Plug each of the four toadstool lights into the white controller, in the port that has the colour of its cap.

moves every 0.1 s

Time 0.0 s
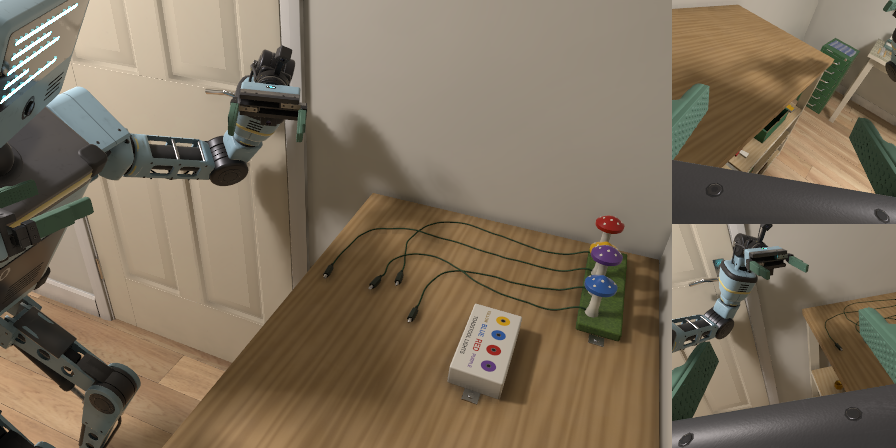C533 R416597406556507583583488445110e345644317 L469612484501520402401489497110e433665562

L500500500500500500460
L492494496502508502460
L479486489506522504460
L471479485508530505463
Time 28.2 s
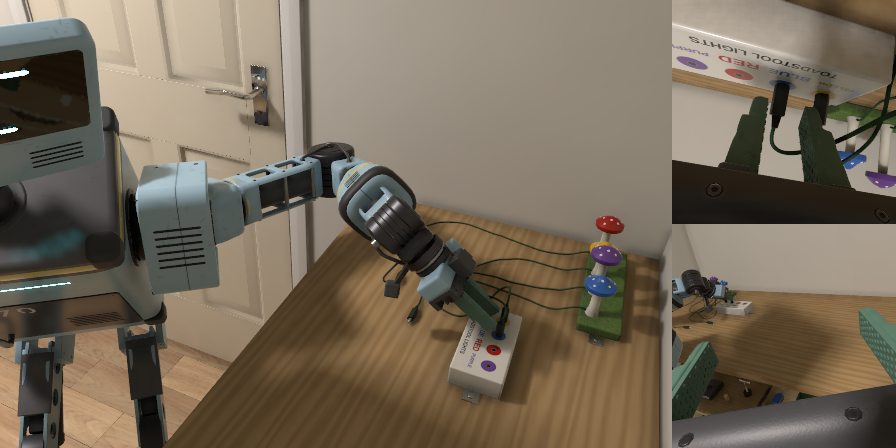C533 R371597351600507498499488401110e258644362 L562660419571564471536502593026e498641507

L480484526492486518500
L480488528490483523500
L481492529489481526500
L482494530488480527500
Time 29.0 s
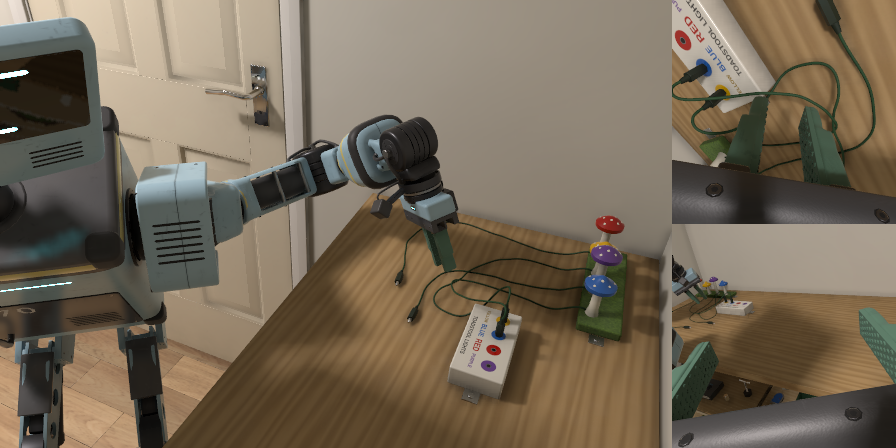C533 R371597351600507498499488401110e258644362 L547653444529592473470536588026e492643512

L486501531489480526500e483495514
L486503531488481526500e483496513
L486505530488481526500e479495515
L487506529489480526500e481496513
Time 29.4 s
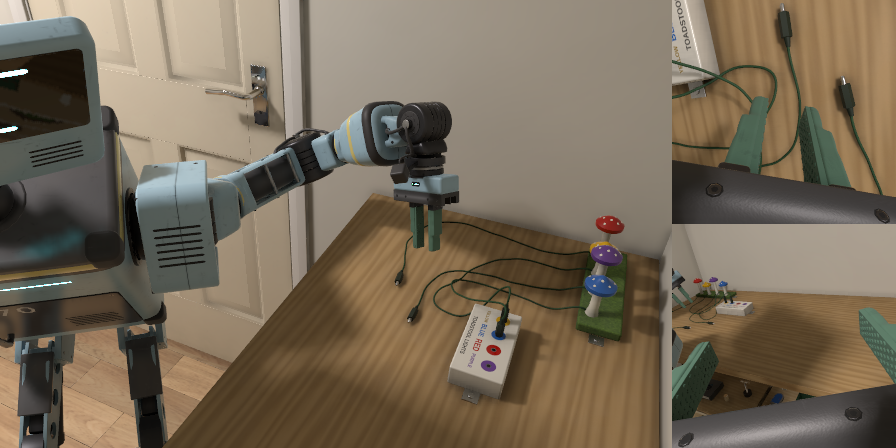C533 R371597351600506498499488401110e258644362 L540654457502592461433530568026e484640519

L488510528489480526500
L489513526489480526500
L491518521490482523500e482500510
L493522513491485519500e485500508
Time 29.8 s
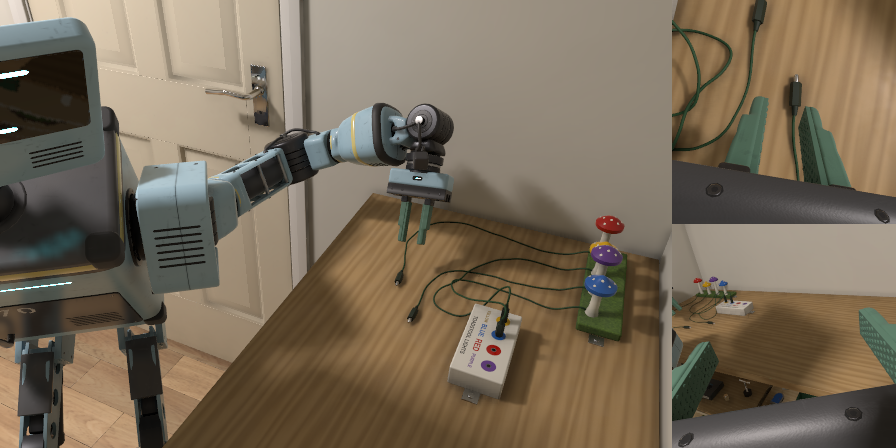C533 R371597351600507498499488401110e258644362 L536660468483581444409509541026e477642523

L495520507494490513500e491506504
L498511502497496506500e497505501
Le500501500
hold
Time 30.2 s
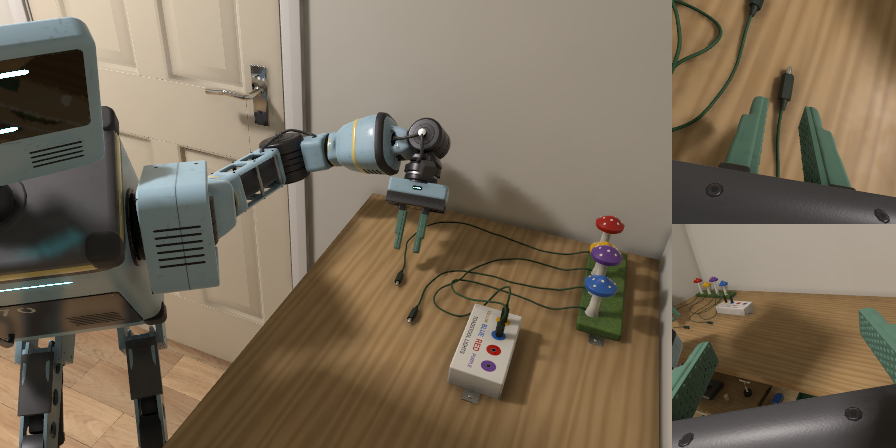C533 R371597351600507498499488401110e258644362 L534665470479575437405500532026e474644524

hold
L496508490
L492516481
L492518481
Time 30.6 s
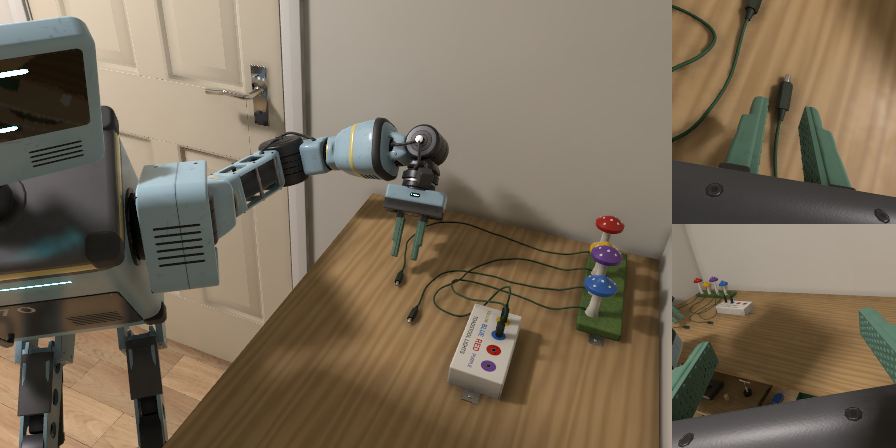C533 R371597351600507498499488401110e258644362 L533667467479575438405500533026e473646524

L495515487
L497512493
L498510496
L499507498
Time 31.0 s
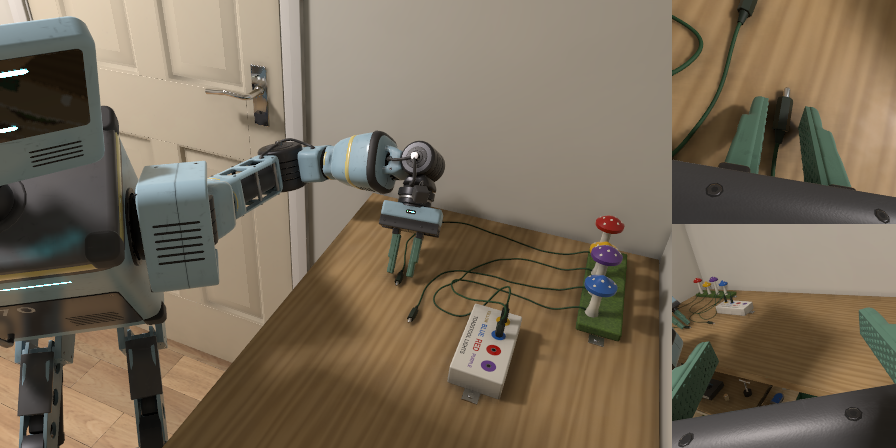C533 R371597351600507498499488401110e258644362 L531674461479575438405500533026e472649524

L500505499
L500503500
hold
hold
L500502500501500500474
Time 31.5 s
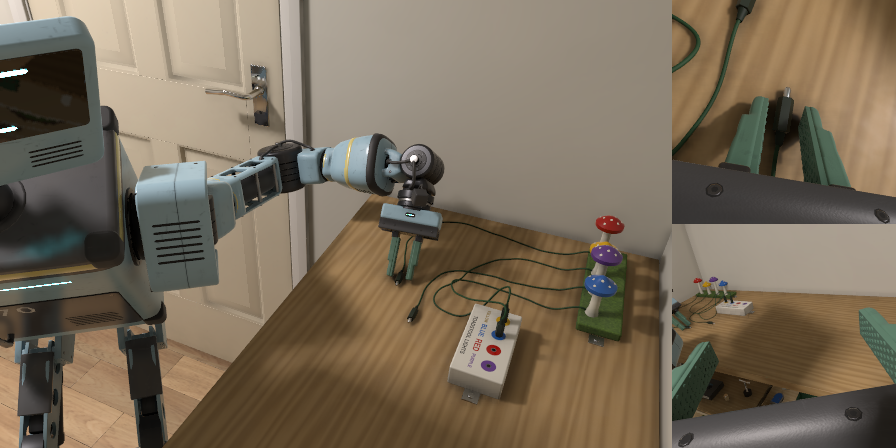C533 R371597351600507498499488401110e258644362 L531675461479575438406500533026e472649524

hold
hold
hold
L501495499501502498500
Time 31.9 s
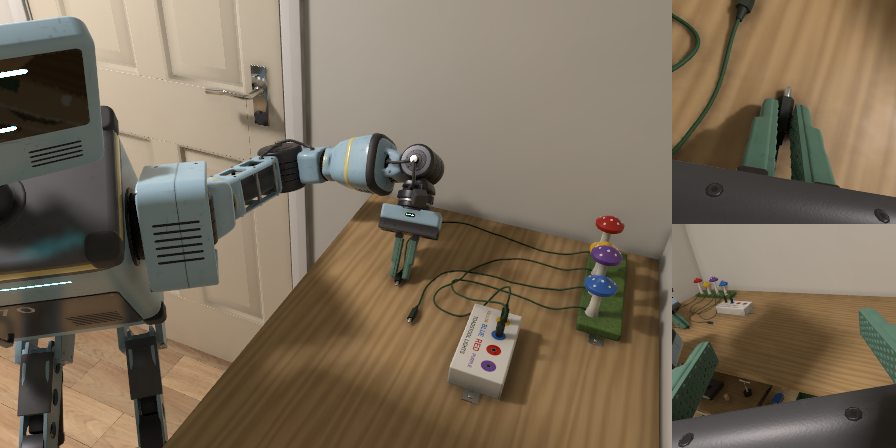C533 R371597351600507498499488401110e258644362 L531675461479576438406500533012e472649524

L502484497503505494500
L504474492505510487500
L507472486507516480500
L510475481509520476500
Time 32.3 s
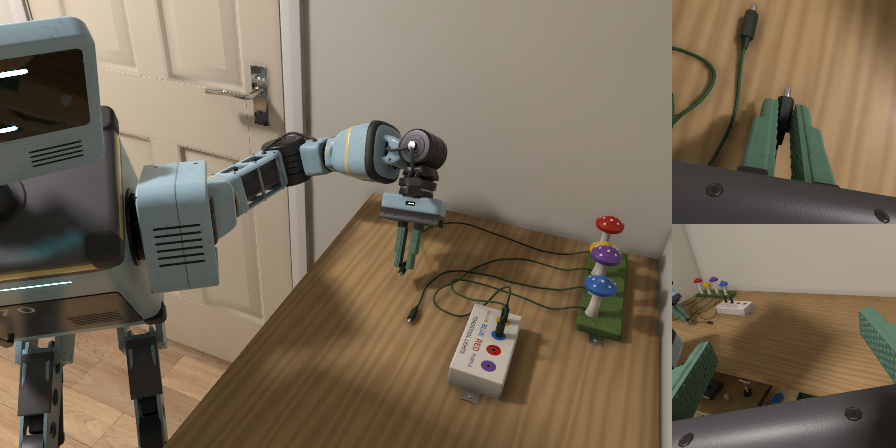C533 R371597351600507498499488401110e258644362 L533666458485583446413514546012e476644523

L512478477510521475500
L514481474510521475500
L515484472510521475500
L515487471510521475500
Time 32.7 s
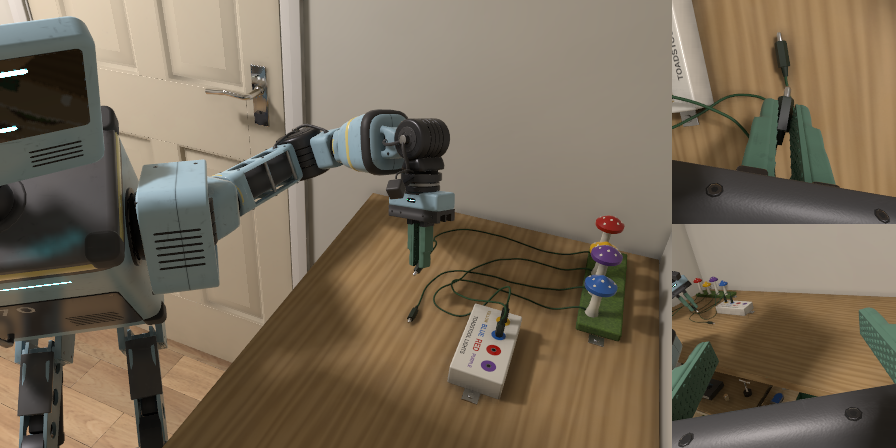C533 R371597351600507498499488401110e258644362 L538658449501592460437531571012e486638518

L516488470510521474500
L516490469509521474500e520499484
L517492468510521475500e523506480
L518494467510521475500
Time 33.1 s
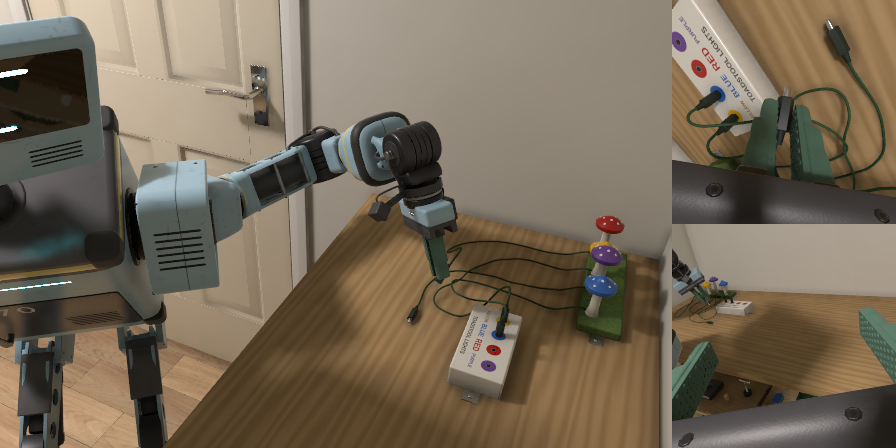C533 R371597351600507498499488401110e258644362 L544654436526592470476536590012e495637511

L518495467510521474500
L518497468509521474500e514506485
L518500468510521475500e513508486
L519503467510521475500
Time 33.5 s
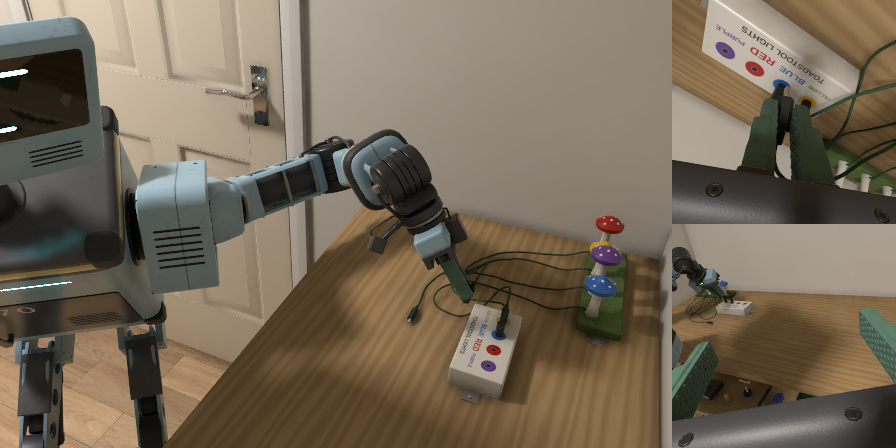C533 R371597351600507498499488401110e258644362 L553652420553580471522520595012e502638504

L519506468510521474500
L517510474507517480500
L515515482504509490500e506508492
L511514490501502497500e506511491
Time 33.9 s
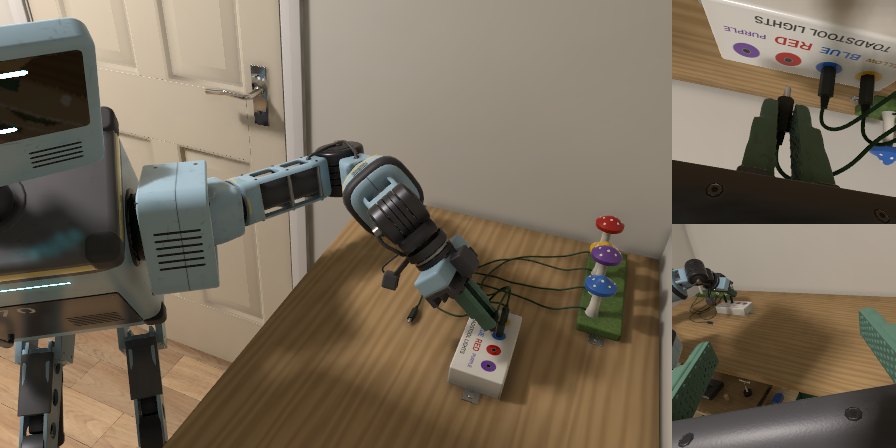C533 R371597351600507498499488401110e258644362 L561656409566567465547500588012e504639501

L505508495500500499500
hold
hold
hold
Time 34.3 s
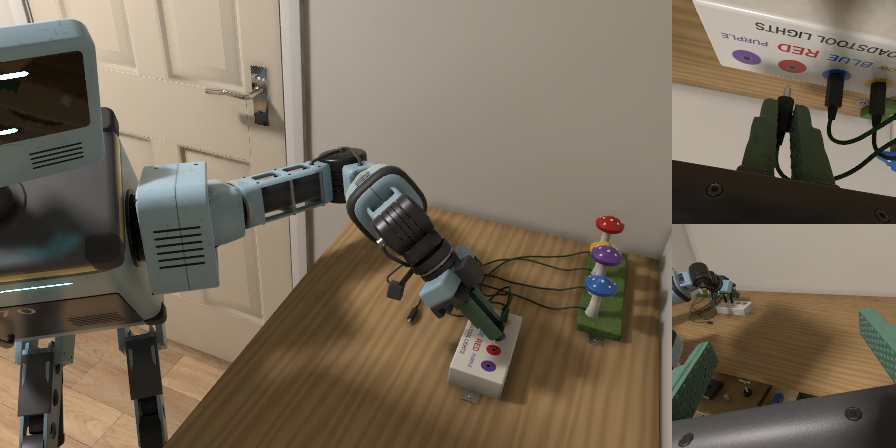C533 R371597351600507498499488401110e258644361 L562658408566566465547499588012e505640499

hold
L499502501
L499504501
L499505501
L499504500
